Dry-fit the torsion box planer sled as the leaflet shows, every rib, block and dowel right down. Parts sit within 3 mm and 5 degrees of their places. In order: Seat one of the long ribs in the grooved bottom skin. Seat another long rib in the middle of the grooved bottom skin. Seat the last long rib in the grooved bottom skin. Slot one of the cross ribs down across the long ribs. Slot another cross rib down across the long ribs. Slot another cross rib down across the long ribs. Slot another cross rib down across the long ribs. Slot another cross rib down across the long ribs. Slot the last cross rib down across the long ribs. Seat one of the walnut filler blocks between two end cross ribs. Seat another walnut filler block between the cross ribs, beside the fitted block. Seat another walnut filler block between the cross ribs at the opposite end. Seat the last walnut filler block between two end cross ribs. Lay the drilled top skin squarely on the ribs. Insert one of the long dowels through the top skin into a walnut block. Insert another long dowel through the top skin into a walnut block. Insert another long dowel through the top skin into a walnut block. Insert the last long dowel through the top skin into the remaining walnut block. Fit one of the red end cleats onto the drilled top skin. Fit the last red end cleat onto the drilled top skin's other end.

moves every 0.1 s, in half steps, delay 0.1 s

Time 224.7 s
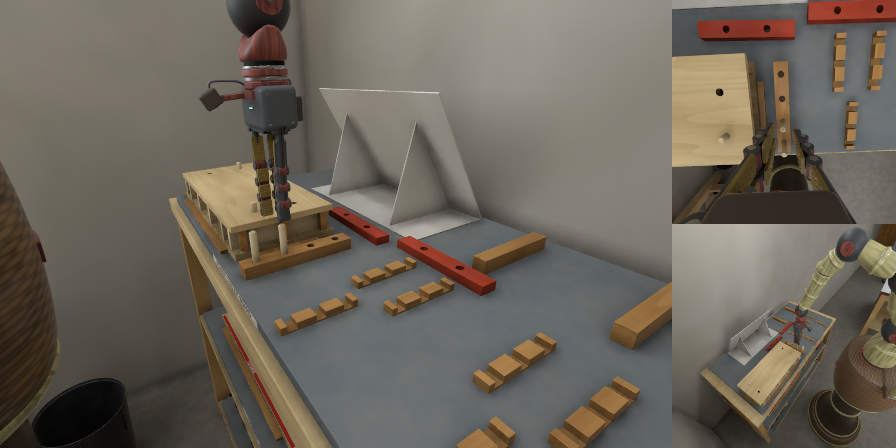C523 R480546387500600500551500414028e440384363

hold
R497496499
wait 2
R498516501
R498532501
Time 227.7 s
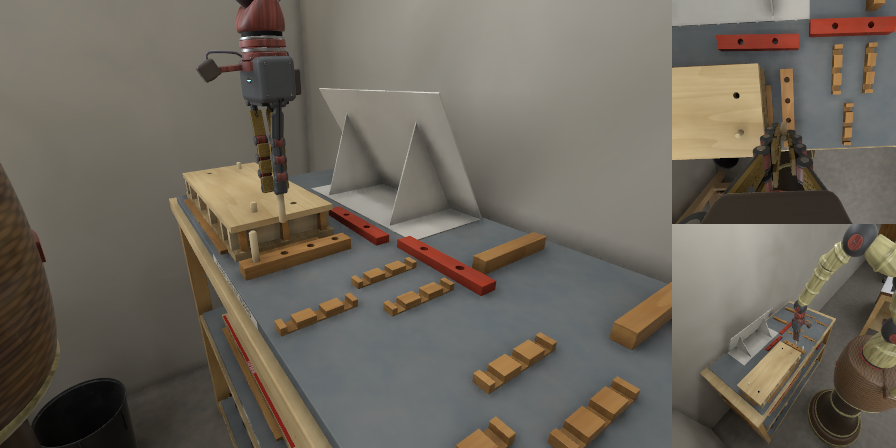C523 R480535392500600500551500414010e435378362

R505478609
R502502606
R502510591
R500522555
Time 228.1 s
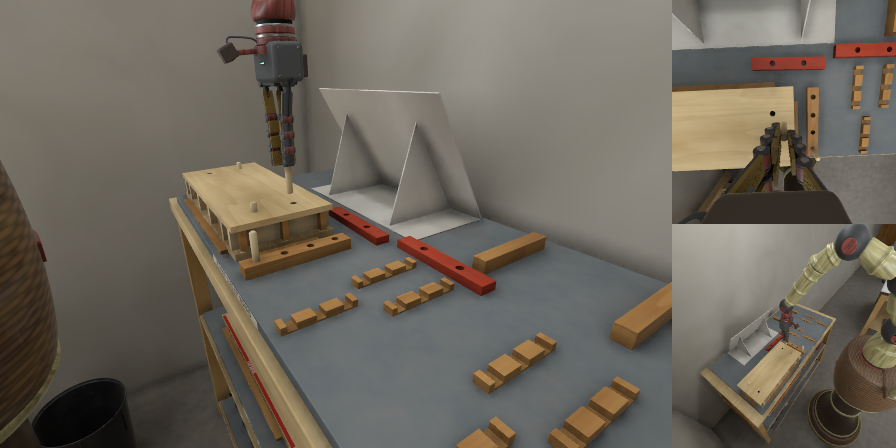C523 R481532414499600499551499414010e432379372

R499526522
R498520501
hold
hold
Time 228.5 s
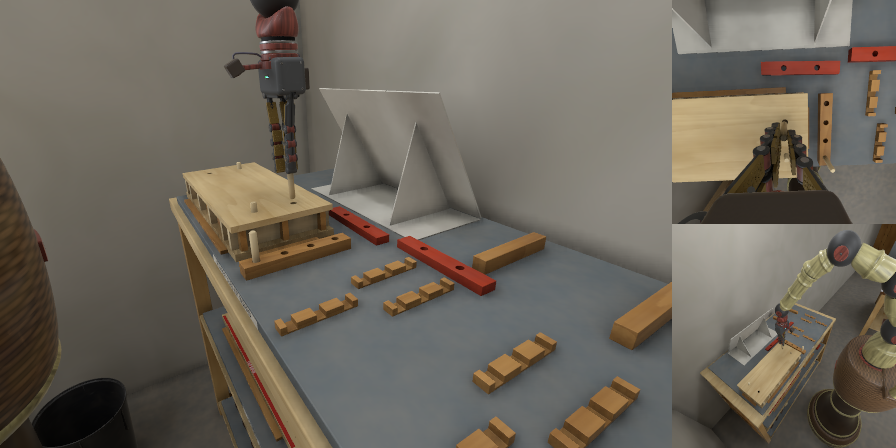C523 R481537419500600500551500414010e434384377

hold
R501504497
R500508496501500502500
R500510496
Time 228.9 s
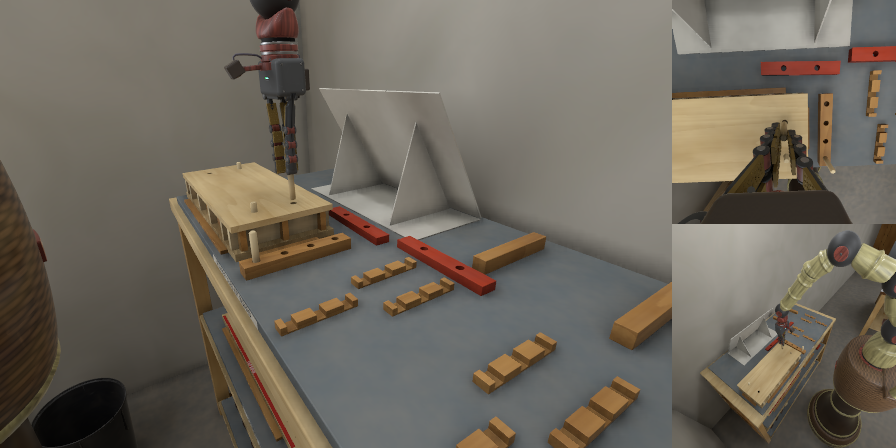C523 R481537419500600500551500414010e434384377

R500508496
R500510496502500499500
R500512496
R498514496
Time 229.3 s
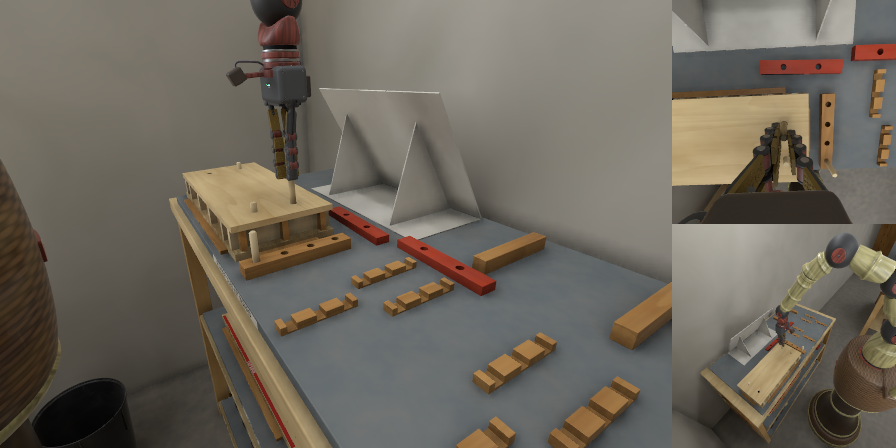C523 R482540419499600501551501414010e435386377

R499514498
R499516498
R501516497
R501518497
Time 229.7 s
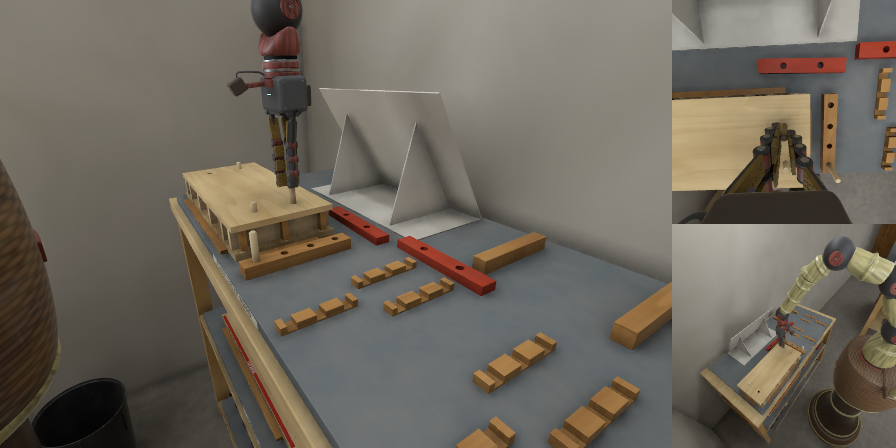C523 R481544419499600501551501414010e436388378

R499520498
R498520496
R498518496
R499516498
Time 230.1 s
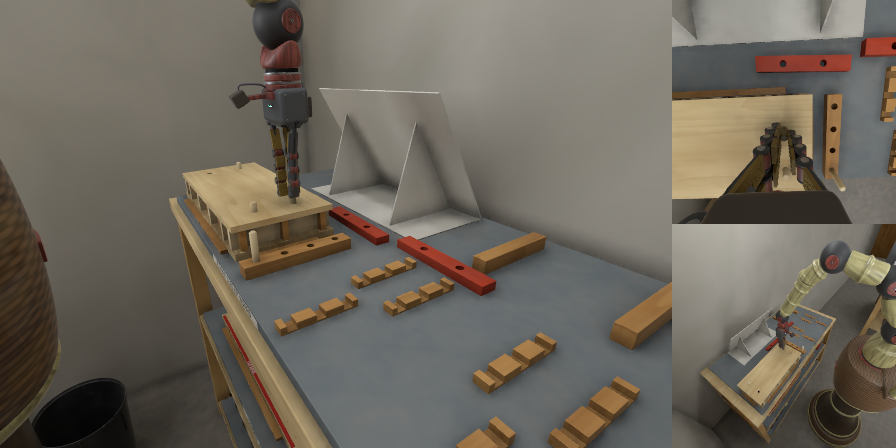C523 R482549419499600501551501414010e438391380

R499516498
R501510497
hold
hold
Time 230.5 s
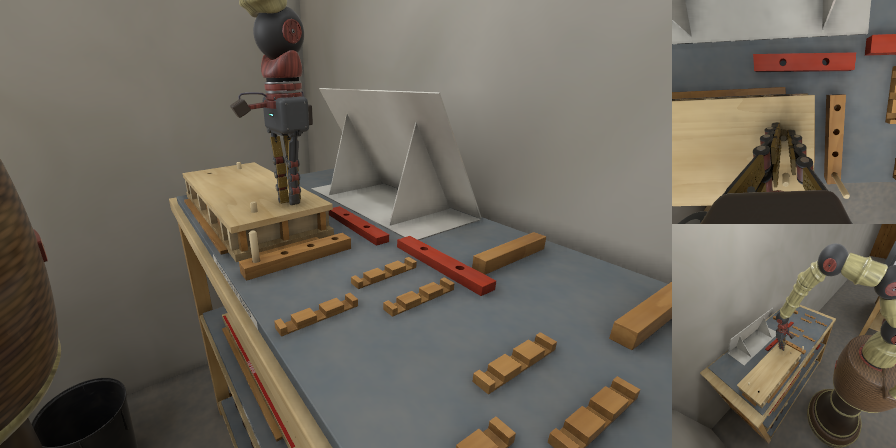C523 R482552419499600501551501414010e439394381

R498498496500500500518
hold
hold
hold
hold
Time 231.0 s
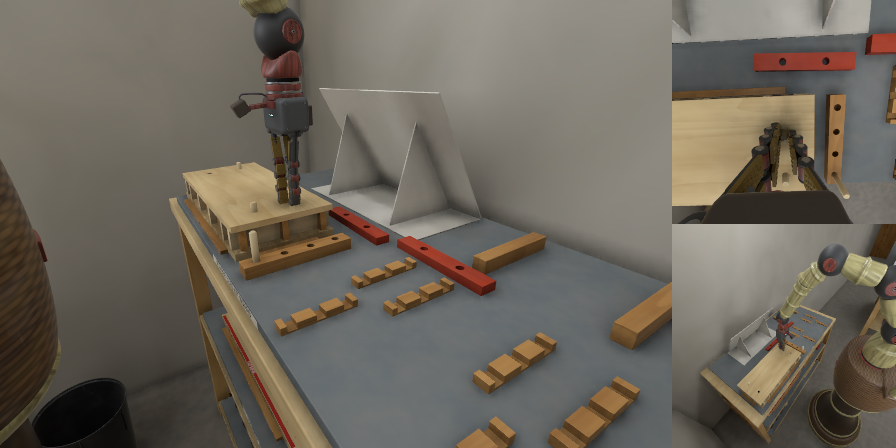C523 R482552419499600501551501414015e440394381

hold
hold
hold
R499478498
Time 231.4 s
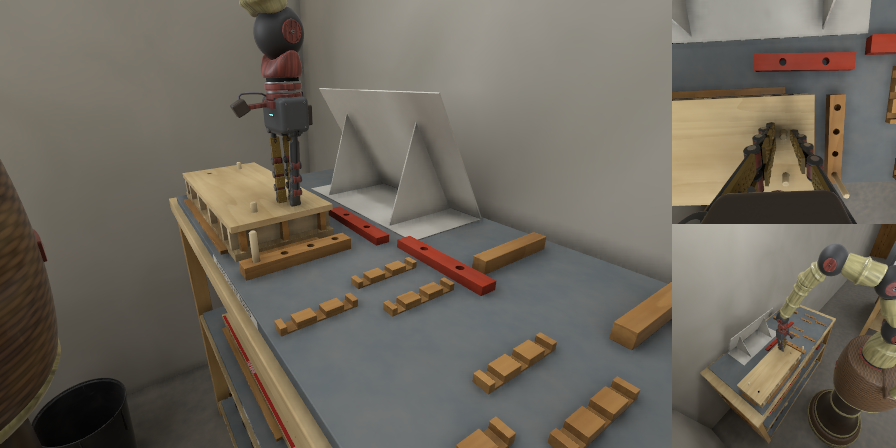C523 R482552419499600501551501414027e439394381

R499460494
R492452471
R481460441
R473474418
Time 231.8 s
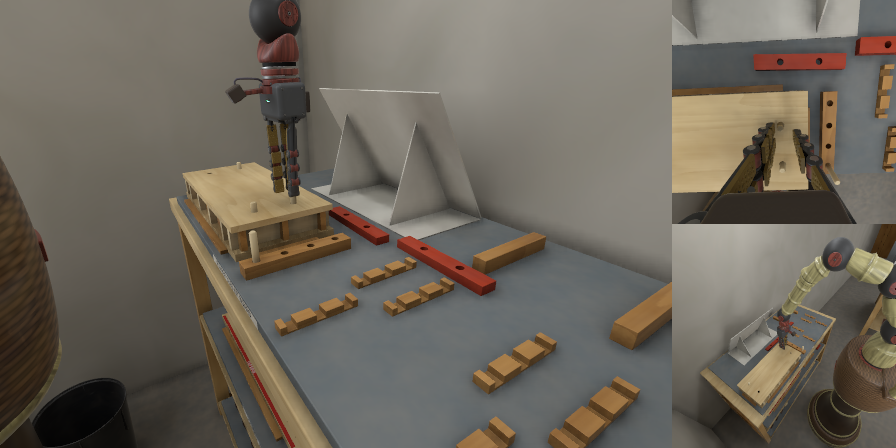C523 R480545415499600501551501414028e437389378

R470488406
R468498401498500501500
R471500402
R471500408497500499500
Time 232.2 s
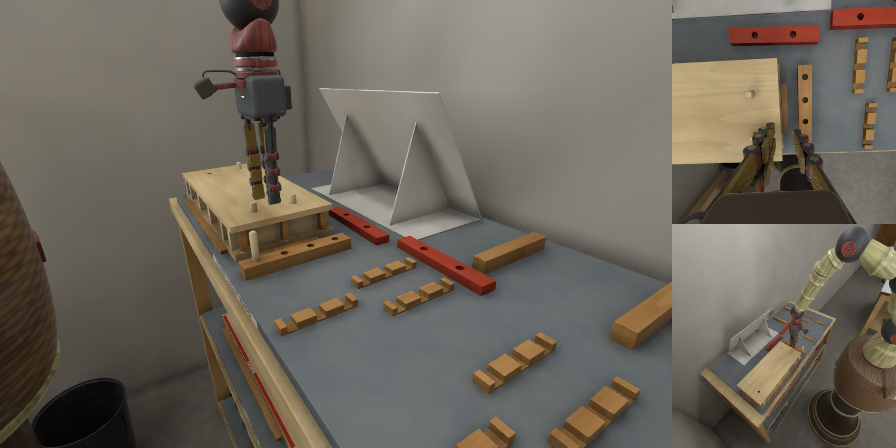C523 R474543396499600501551502414028e435382368

R473500418
R481508445
R489516470
R496514491
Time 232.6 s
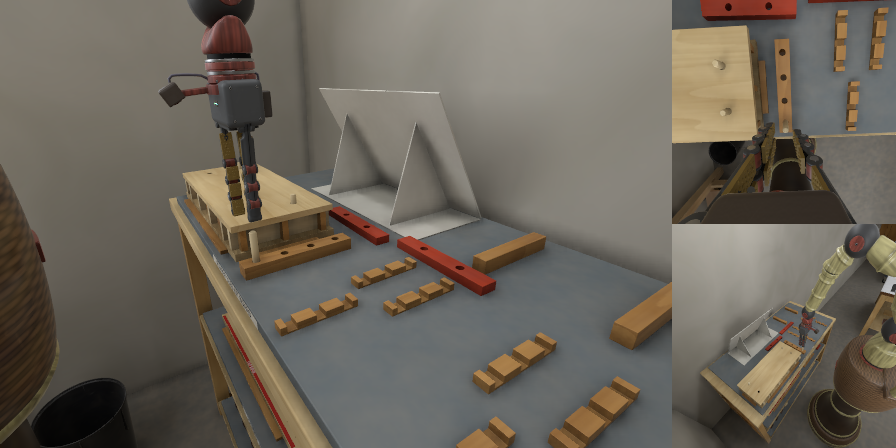C523 R469545381500600501551501414028e434379360

hold
hold
hold
hold
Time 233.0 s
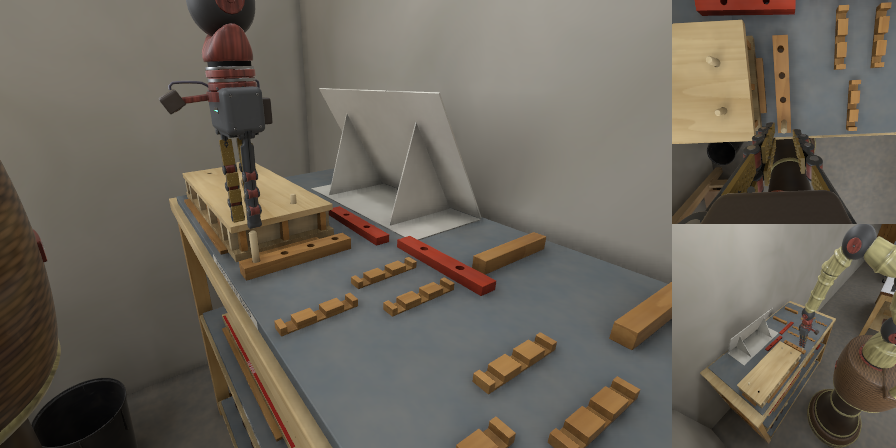C523 R469546381500600500551500414028e435380360

hold
R499516498
R499534498
R497540499
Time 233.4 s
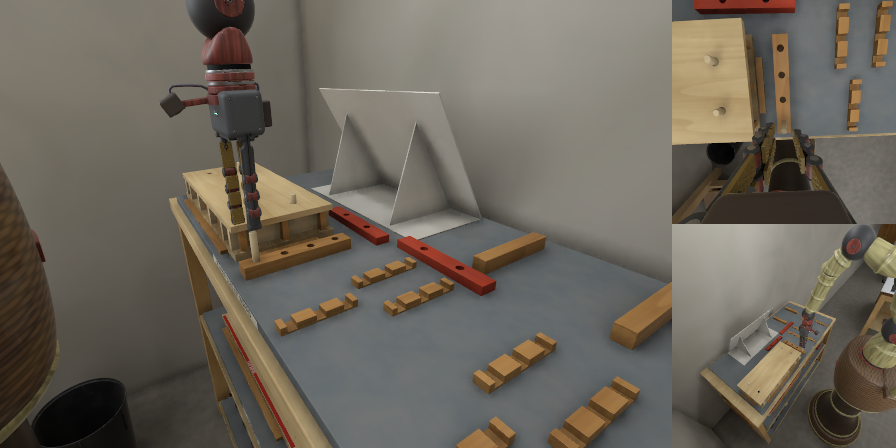C523 R469549381499600500551500414028e436381361

R497532499
R497516499
R497504497
hold
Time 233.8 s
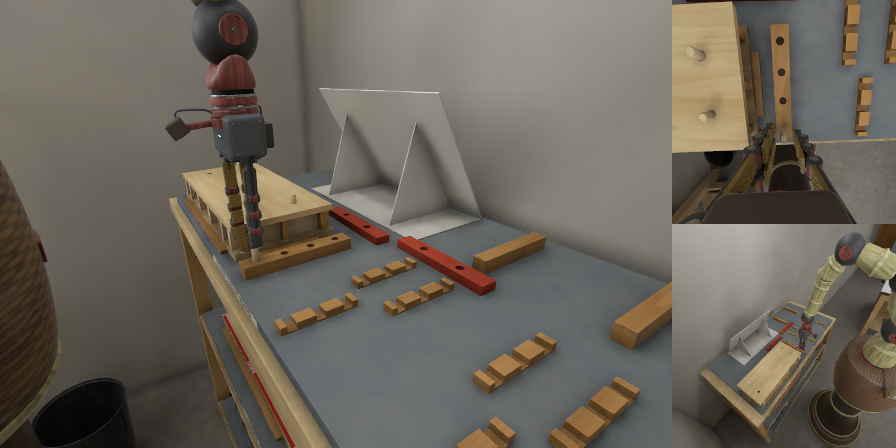C523 R469555381499600500551500414028e440387363

R497496497500500500472
R499496498
hold
hold
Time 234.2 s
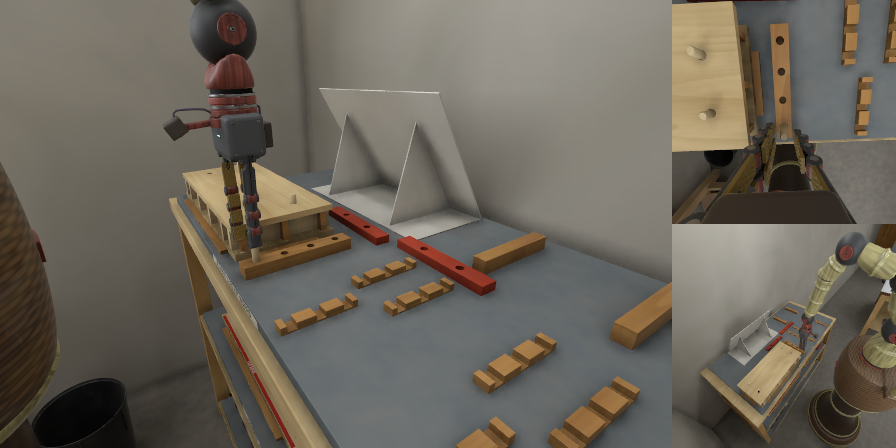C523 R469555381499600500551500414028e440387363

hold
hold
hold
hold
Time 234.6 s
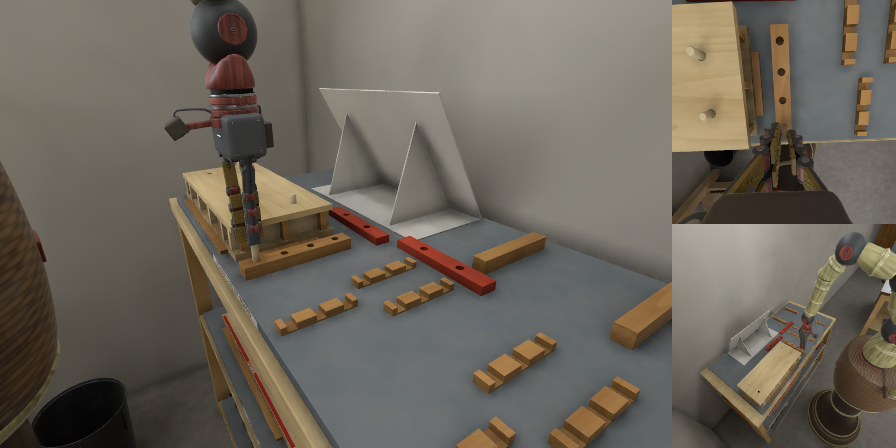C523 R469555381499600500551500414011e440387363

hold
hold
hold
hold
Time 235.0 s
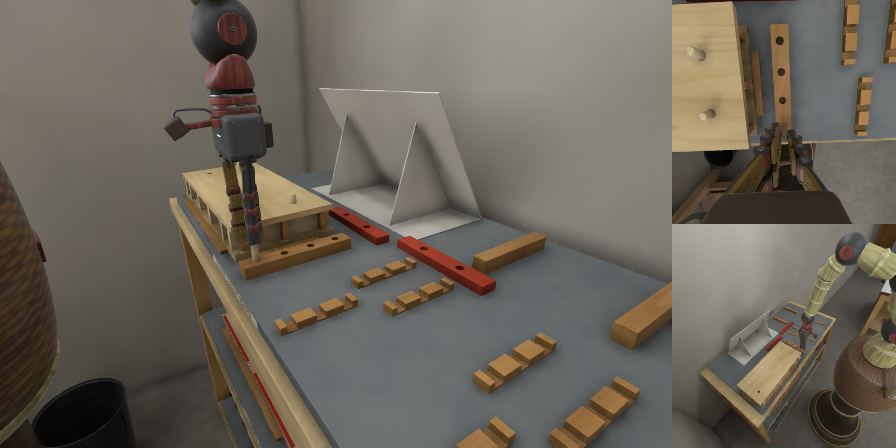C523 R469555381499600500551500414010e440387363

R499480498
R498458501
R499430503
R495414509
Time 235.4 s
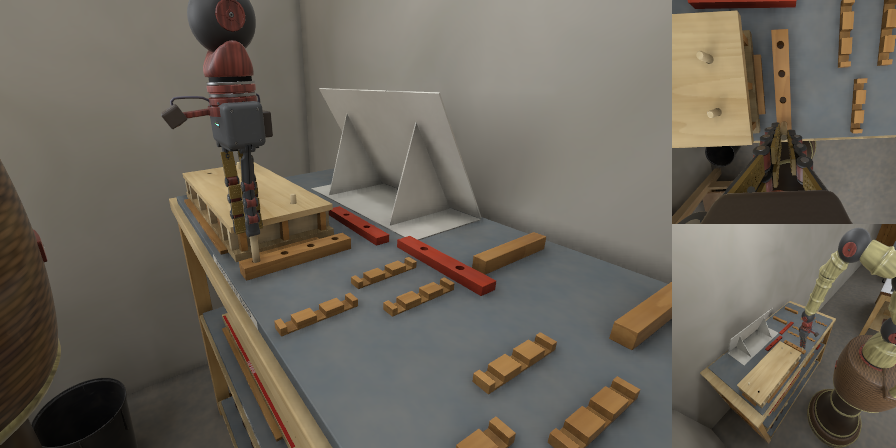C523 R469549381500600500551500414010e438384362

R482412529
R470422557
R460450580
R454476596
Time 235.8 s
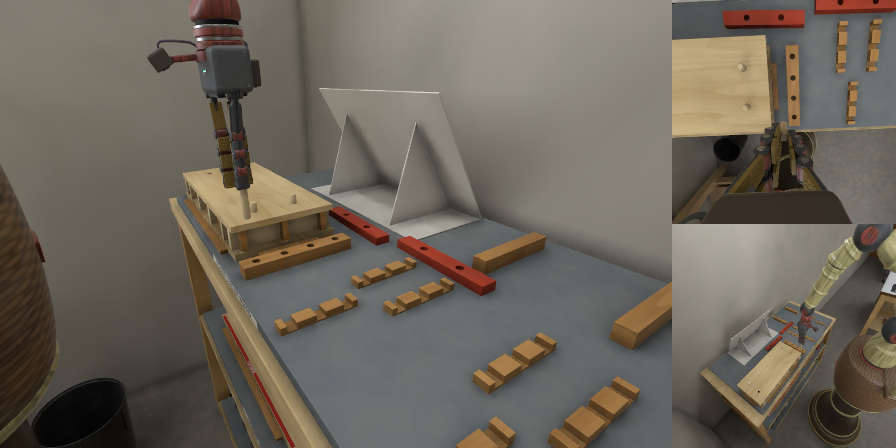C523 R465532389501600500551500414010e426372360

R448494603
R449496605
R448498601
R449498598
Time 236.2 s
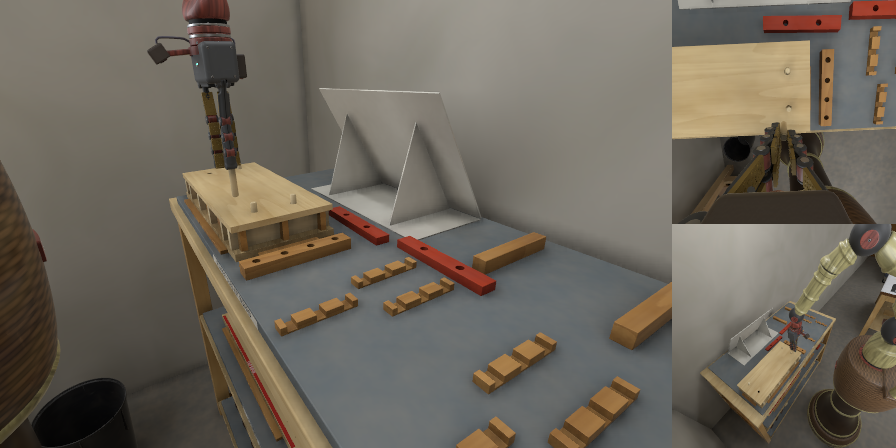C523 R455531411500600499551499414010e419372370

R449498598
R449498600
R450498602
R450500602
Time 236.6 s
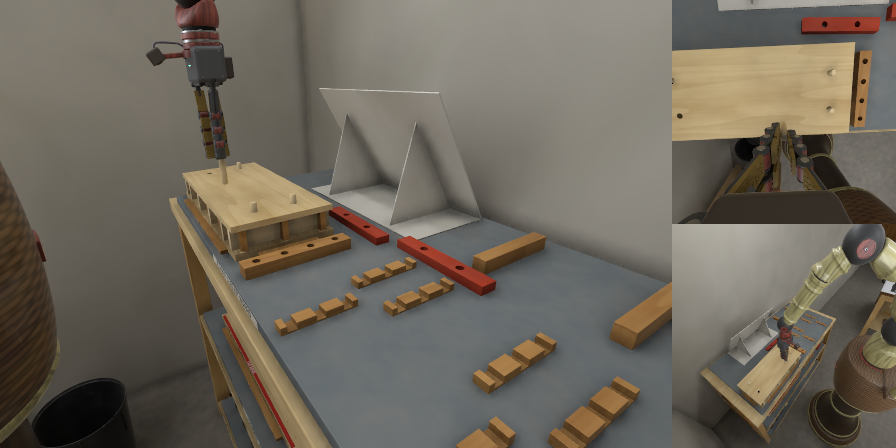C523 R445531432500600499551499414010e413375381

R449498600
R449498600
R449498600
R449498600
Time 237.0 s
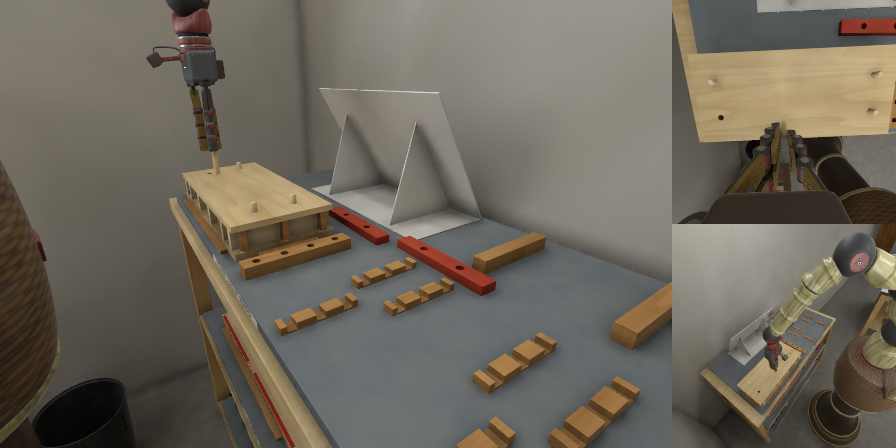C523 R435531454500600499551499414010e407380392

R451498599
R451498599
R454504590
R461510576
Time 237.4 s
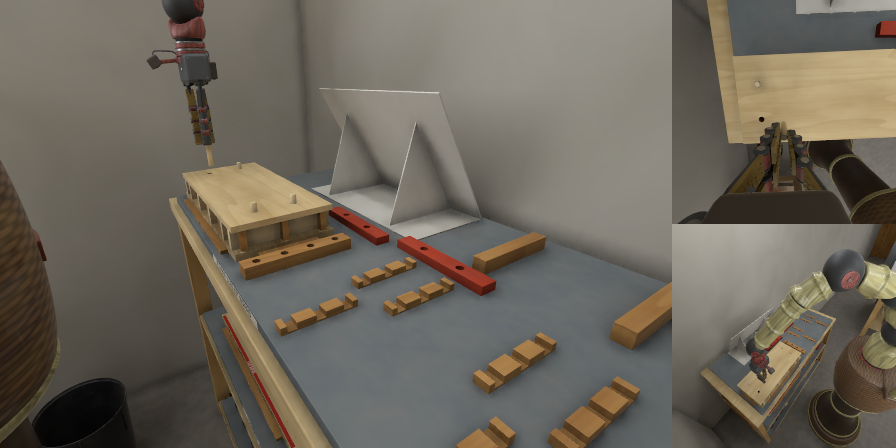C523 R424531475500600499551499414010e402387403

R476522545
R491526519
R498520501
hold
